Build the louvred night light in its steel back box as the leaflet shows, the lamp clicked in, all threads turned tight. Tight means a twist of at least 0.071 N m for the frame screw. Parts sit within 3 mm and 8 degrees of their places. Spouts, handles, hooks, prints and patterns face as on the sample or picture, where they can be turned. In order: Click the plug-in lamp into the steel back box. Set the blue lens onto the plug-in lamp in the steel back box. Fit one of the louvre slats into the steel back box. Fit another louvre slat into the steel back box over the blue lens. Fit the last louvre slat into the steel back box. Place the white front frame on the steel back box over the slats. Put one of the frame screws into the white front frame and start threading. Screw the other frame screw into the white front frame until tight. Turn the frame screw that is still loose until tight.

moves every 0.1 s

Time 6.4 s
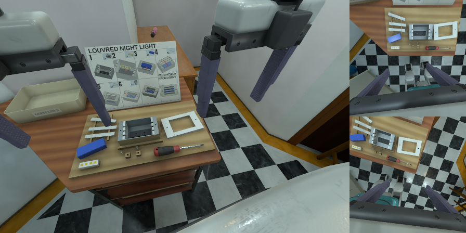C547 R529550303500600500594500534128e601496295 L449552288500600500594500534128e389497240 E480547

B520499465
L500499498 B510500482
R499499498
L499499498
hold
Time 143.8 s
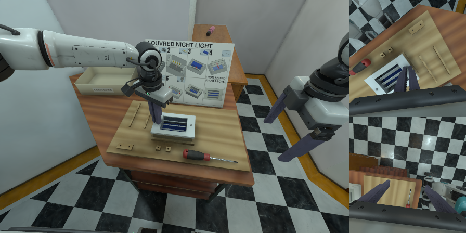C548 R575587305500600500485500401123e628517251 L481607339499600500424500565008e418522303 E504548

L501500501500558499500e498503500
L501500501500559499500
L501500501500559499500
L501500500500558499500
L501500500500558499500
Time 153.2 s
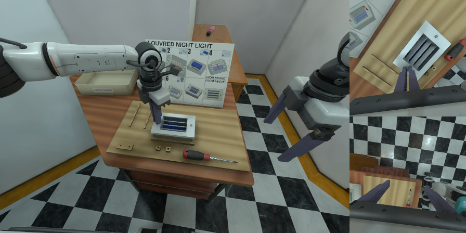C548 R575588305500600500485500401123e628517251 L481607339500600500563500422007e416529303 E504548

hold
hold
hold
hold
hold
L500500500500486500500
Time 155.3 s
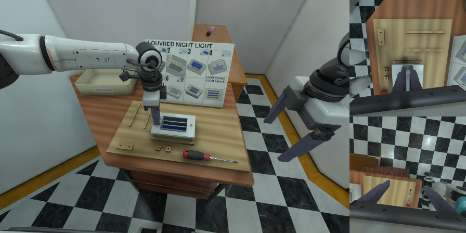C548 R575588305500600500485500401123e628517251 L481607339500600500499500600014e417524303 E504548

hold
L500500500500501499486
L500500500500503499500
L500500500500509500500
L500500500500517500500
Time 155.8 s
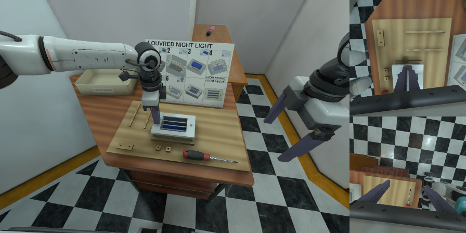C548 R575588305500600500485500401123e628517251 L481607339500600500505500600007e417525303 E504548

L500500500500534500500
L500500500500550500500e500501500
L500500500500557500500
L500500500500559500500
L500500500500559500500
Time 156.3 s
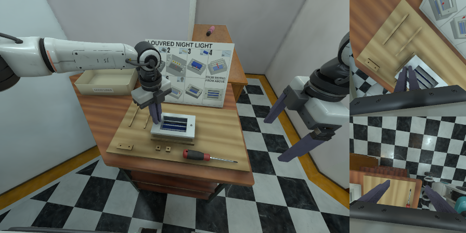C548 R575587305500600500485500401123e628517251 L481607339500600500581500559007e417526303 E504548

L500500500500559500500
L500500500500559500500e499503500
L500500500500559500500
L500500500501559500500
L500500500500557500500
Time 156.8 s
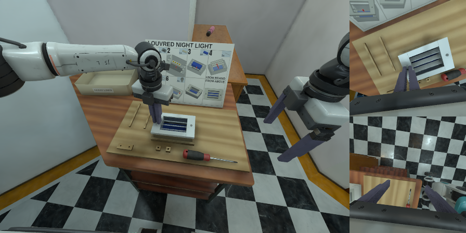C548 R575588305500600500485500401123e628517251 L481607339500600500589500454008e416529303 E504548

L500500500500542500500e500501500
L500500500500525500500
L500500500500512500500
L500500500500504500500
hold
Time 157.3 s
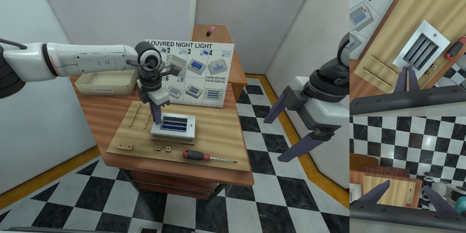C548 R575588305500600500485500401123e628517251 L481607339500600500560500420007e416529303 E504548

hold
hold
hold
hold
hold
hold
L500500500500500500510
L500500500500500500507
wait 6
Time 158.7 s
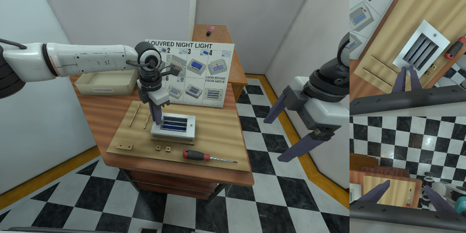C548 R575588305500600500485500401123e628517251 L481607339500600500560500420014e416529303 E504548

L500489500500500500536
L498477498
L487466491
L475461484
L466462478e465479481
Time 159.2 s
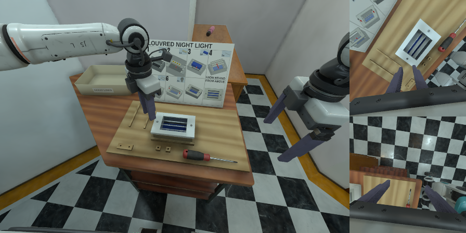C548 R575588305500600500485500401123e628517251 L474592334500600500560500420044e409523300 E504548

L463468475
L470476480
L480485487
L490493493
hold
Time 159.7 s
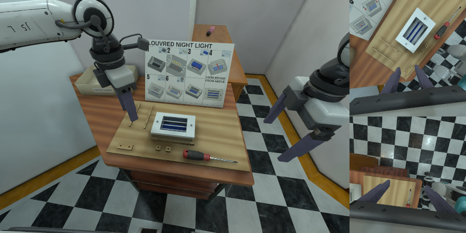C548 R575588305500600500485500401123e628517251 L462582327500600500560500420050e396518292 E504548

hold
hold
L500500500
hold
hold
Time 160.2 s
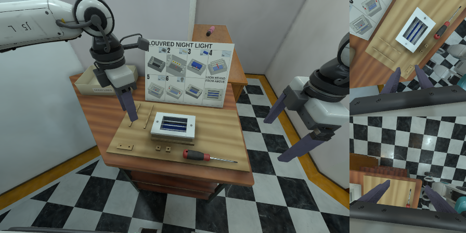C548 R575588305500600500485500401123e628517251 L462582327500600500560500420050e396518292 E504548

hold
hold
hold
hold
hold
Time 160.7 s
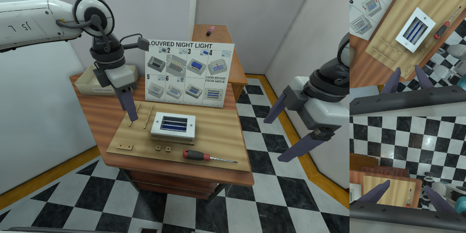C548 R575588305500600500485500401123e628517251 L462582327500600500560500420050e396518292 E504548

done
